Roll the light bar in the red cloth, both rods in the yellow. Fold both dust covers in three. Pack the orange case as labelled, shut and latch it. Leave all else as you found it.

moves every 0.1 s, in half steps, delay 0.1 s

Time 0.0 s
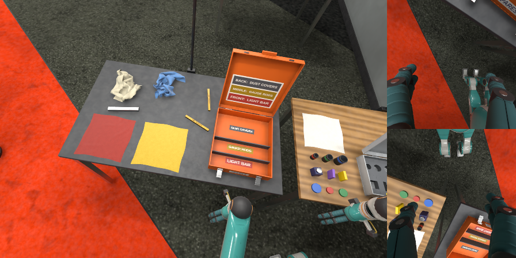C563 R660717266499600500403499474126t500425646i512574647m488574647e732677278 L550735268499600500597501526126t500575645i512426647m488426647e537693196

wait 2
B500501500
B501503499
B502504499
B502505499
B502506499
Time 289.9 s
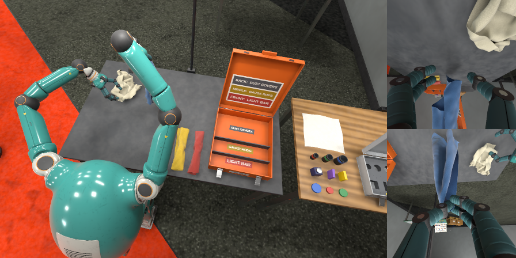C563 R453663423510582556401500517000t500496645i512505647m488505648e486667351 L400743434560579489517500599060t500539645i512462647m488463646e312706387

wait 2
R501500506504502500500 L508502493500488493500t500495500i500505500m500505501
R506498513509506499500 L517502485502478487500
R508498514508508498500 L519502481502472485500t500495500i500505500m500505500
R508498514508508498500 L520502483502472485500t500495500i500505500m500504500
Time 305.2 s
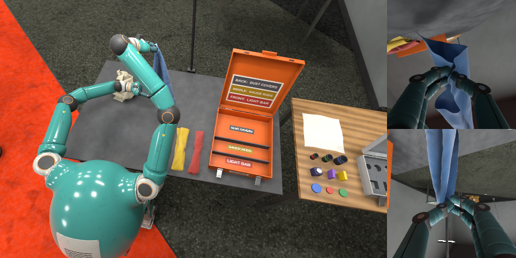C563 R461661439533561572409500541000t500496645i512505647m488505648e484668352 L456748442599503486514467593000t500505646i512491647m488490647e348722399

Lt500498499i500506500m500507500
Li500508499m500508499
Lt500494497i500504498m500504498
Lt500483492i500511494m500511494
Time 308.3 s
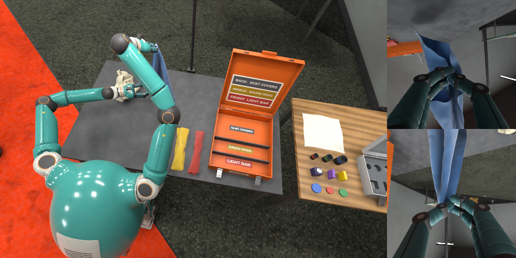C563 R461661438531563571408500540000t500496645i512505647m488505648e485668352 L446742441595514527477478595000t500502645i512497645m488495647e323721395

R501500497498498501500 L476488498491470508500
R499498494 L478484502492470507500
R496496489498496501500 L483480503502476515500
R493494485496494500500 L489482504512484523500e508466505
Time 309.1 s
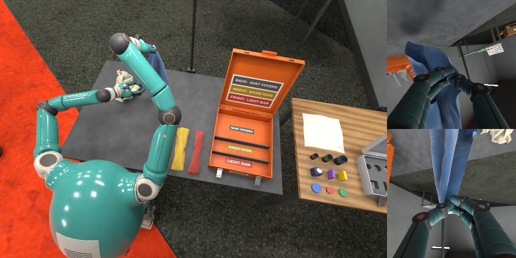C563 R459659433525567570406500534000t500496645i512505647m488505648e486667351 L439736442575533557455462581000t500502645i512497645m488494647e322726395

R489492481496492500500 L494484506515490528500
R490492480496494500500 L495484508513490529500e529456506
R491494477497494502500 L497482507514490531500e531454505
R489496474495494503500 L500480504516492530500e533458504
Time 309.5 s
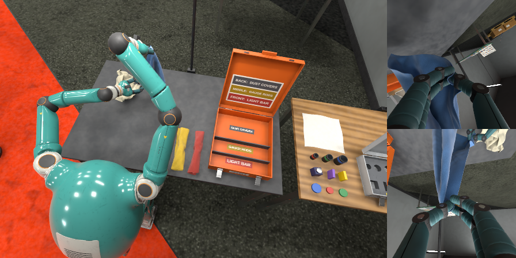C563 R457658430521569569404500529000t500496645i512505647m488505648e486666350 L438733443564540565459446573000t500502645i512498645m488494647e326719395

R489498467494494506500 L504478507512502528500e523462500
R488502461494492509500 L508476509508512525500e517460497
R489504455495492510500 L511476507507516526500
R490504452495494510500 L515472505508516525500
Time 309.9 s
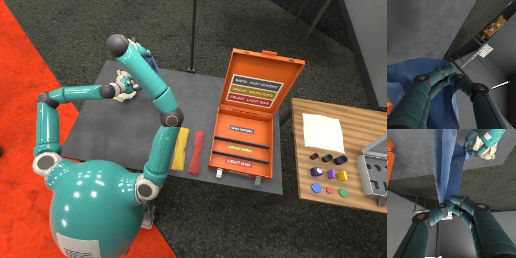C563 R454658423515573567403497525000t500496645i512505647m488505648e489666348 L438729445556546569472432568000t500502645i512498645m488494647e331711396

R490506452493494511500 L515472505508518525500
R489508455493494511500e526500484 L513476506507518524500
R494504471 L509484504505510516500
hold
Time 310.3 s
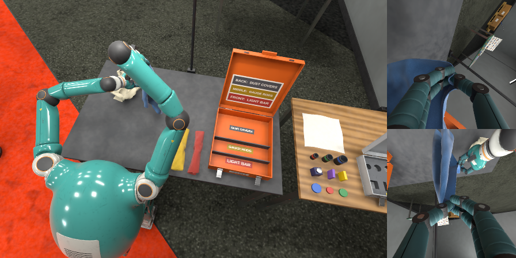C563 R452659413506576564403490520000t500496645i512505647m488505648e494666345 L441723446555552565494425566000t500502645i512498645m488494647e335704395

R498500501498498501500
R498500501 L498500501500500500500
hold
hold
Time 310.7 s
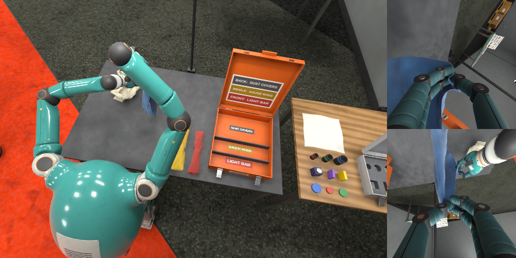C563 R451659411504577564402489519000t500496645i512505647m488505648e495666345 L441722447554553565497424565000t500502645i512498645m488494647e336703395

hold
hold
hold
R495502480499498505500 L507490503503508512500
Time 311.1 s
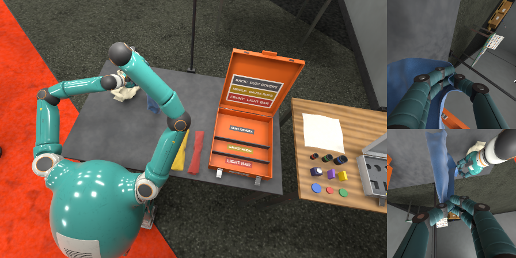C563 R451659411504577564402489519000t500496645i512505647m488505648e495666345 L441722446554553565497424565000t500502645i512498645m488494647e336703395

R490506460496494509500 L513478506506516522500
R491506450495494510500 L516472504507518526500
R492506451493494511500 L515474505507518526500
R488506453493492511500 L514474508508518525500
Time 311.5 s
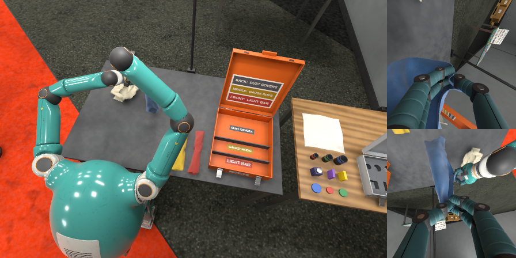C563 R450660404498578562403484517000t500495646i512505647m488505648e498667343 L443719447553558562512423562000t500502645i512498645m488494647e340700394

R488508453493492511500 L516474507508518525500
R489508451493494511500 L515472505508516528500
R489508451496494512500 L515474505508516528500
R491510454495494510500e524506486 L515474505508518525500
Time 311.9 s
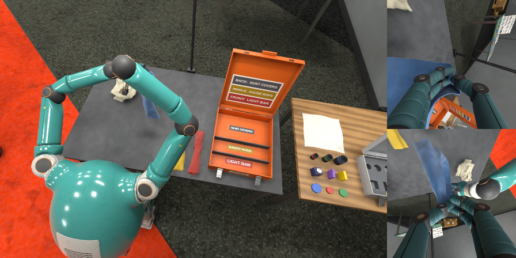C563 R446662393487581558404476512000t500495646i512505647m488505648e504669341 L447712449548565559538424554000t500502645i512498645m488494647e351694392

R491516459492494510500e524508486 L515476505508518525500
R493524465490492506500 L514480503509520523500
R496534470489492502500 L513484502510522517500
R499540475489494497500 L512486500509524515500
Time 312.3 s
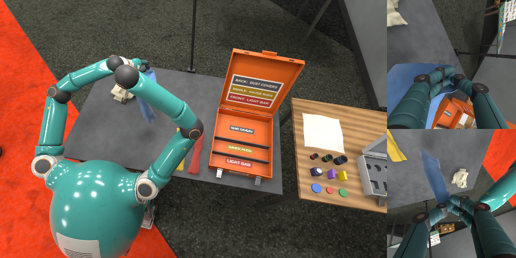C563 R445666384480583552405471509000t500495646i512505646m488505648e509671339 L450708450544570556557430542000t500502645i512498645m488494647e358691391

R499546479488494496500 L511488498510524517500
R499546479488492496500 L512488497510524517500
R499546479487492498500 L512488497509524515500
R501546478487494498500 L511488498509524515500
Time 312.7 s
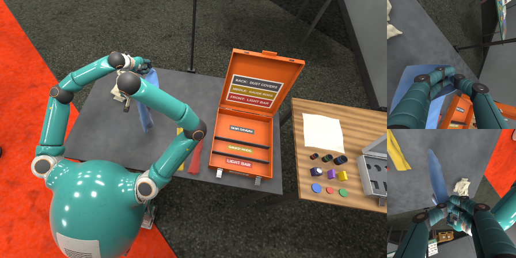C563 R444675379480587545404474507000t500495646i512505646m488505648e511674340 L452705450545571554570434528000t500502645i512498645m488494647e361690390

R499548479488494496500 L511488498510524517500
R499548479488494496500e515514498 L511488498510524517500
R499546479489494497500e516514495 L511488498509524515500
R501546478489494497500e515516498 L512488497509524515500
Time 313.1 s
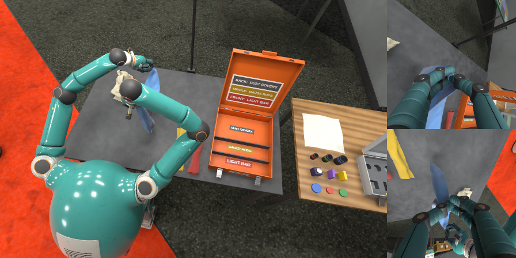C563 R444685375480591537403477504000t500495646i512505646m488505648e515677340 L454703449546573551581442510000t500501645i512498645m488494647e365689389

R499548479488492496500e513516502 L513490499510524517500
R499546479486492497500 L512488500510524517500
R500544481489494497500 L511490498509522515500
R499528487493496500500 L506494499505514509500
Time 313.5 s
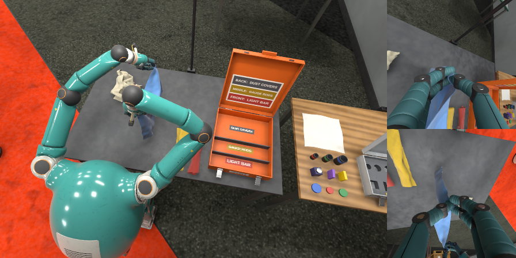C563 R444696370481594528402479501000t500495646i512504646m488505648e517681340 L457700449545575548588453491000t500501645i512498645m488494647e371688386

hold
hold
L500500500
hold
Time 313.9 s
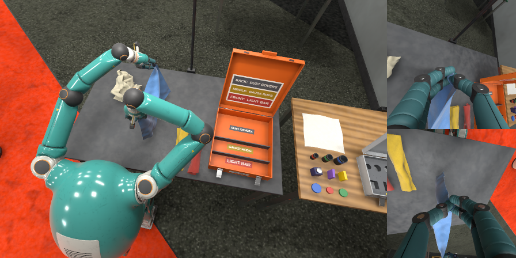C563 R444699368480595524402480500000t500495646i512504646m488505648e519682340 L458700449545576547589456485000t500501645i512498645m488494647e373687386

hold
hold
hold
hold
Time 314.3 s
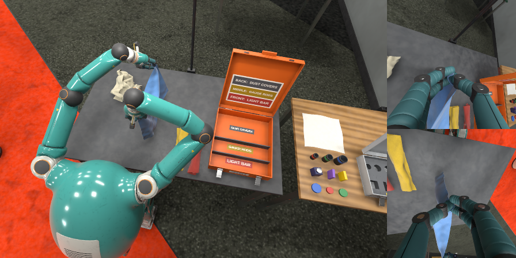C563 R444699368480595524402480500000t500495646i512504646m488505648e519682340 L458700449545576547589456485000t500501645i512498645m488494647e373687386

hold
hold
hold
hold
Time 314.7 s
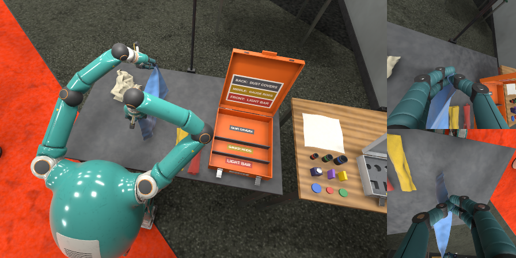C563 R444699368480595524402480500000t500495646i512504646m488505648e519682340 L458700449545576547589456485000t500501645i512498645m488494647e373687386

hold
hold
hold
hold
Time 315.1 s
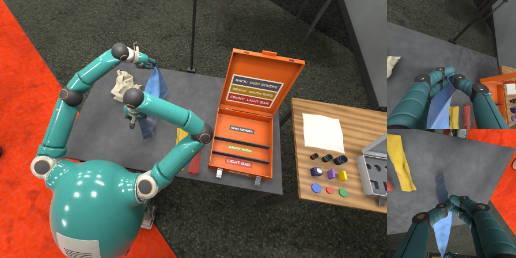C563 R444699368480595524402480500000t500495646i512504646m488505648e519682340 L458700449545576547589456485000t500501645i512498645m488494647e373687386

hold
hold
hold
hold
B499496500
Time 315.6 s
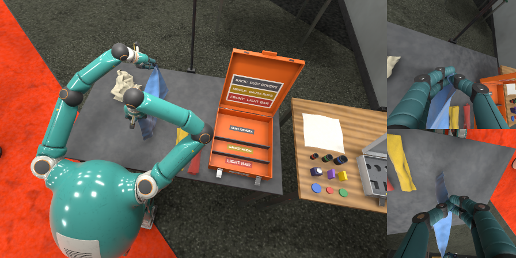C563 R444699368480595524402480500000t500495646i512504646m488505648e519682340 L458700449545576547589456485000t500501645i512498645m488494647e373687386

B496490500
B493482500
L504498495501500502500 B490475499
B489470499
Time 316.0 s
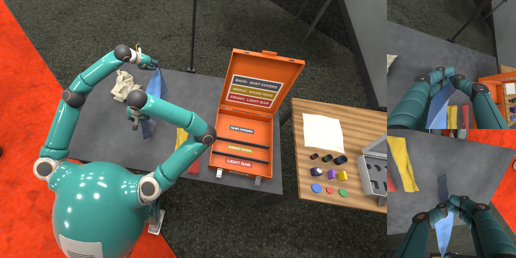C563 R450699364480595524402480500000t500495646i512504646m488505648e525682336 L464700445545576547589456485000t500501645i512498645m488494647e379687382

L503500498 B488468499
B488468500
B488469500
B489472500
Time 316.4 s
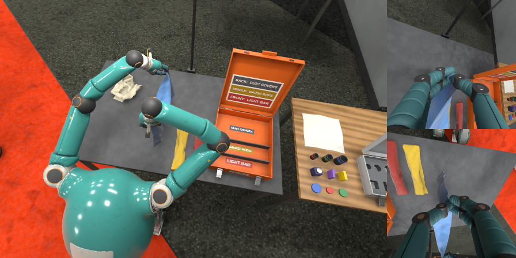C563 R463699357480595524402480501000t500495646i512504646m488505648e538682328 L477700437545576547589457484000t500501645i512498645m488494647e392687374

R500500500 B491478499
B494485499
B498493500
hold
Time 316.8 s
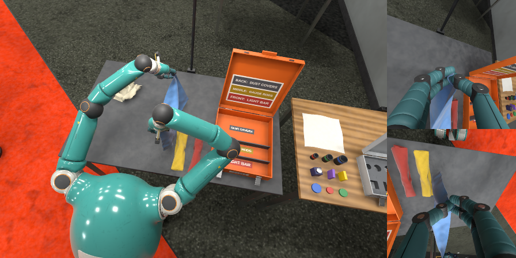C563 R470699352480595524402479501000t500495646i512504646m488505648e544682324 L484700433545576547589457484000t500501645i512498645m488494647e399687371

hold
hold
hold
hold
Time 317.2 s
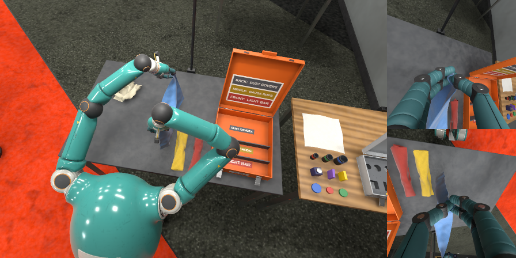C563 R469699353480595524402480501000t500495646i512504646m488505648e544682324 L483700433545576547589457484000t500501645i512498645m488494647e399687371

hold
hold
hold
hold
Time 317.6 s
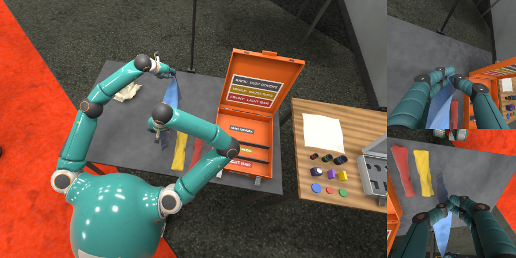C563 R470699353480595524402480501000t500495646i512504646m488505648e544682324 L483700433545576547589457484000t500501645i512498645m488494647e399687371

hold
hold
hold
hold
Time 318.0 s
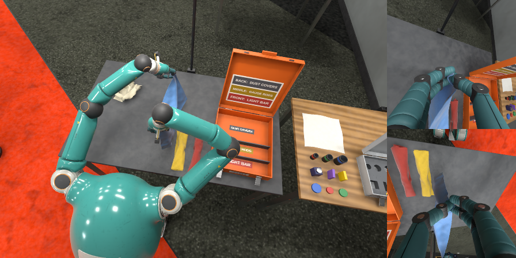C563 R470699353480595524402480501000t500495646i512504646m488505648e544682324 L483700433545576547589457484000t500501645i512498645m488494647e399687371

hold
hold
hold
hold
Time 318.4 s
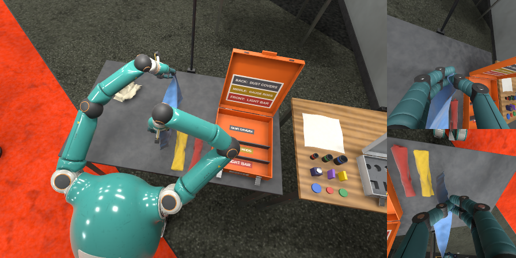C563 R470699353480595524402480501000t500495646i512504646m488505648e544682324 L484700433545576547589457484000t500501645i512498645m488494647e399687371

hold
hold
hold
hold
